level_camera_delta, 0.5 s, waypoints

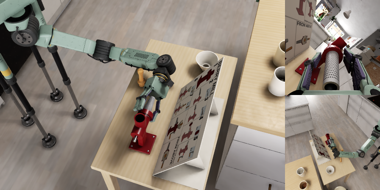R -42 1042 648, -34 -1 -94, -64 -73 24, 66. Base. Camera 1178, -4 82 57, 100 5 0

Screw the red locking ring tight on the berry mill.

R500500500545500621500 B500500500
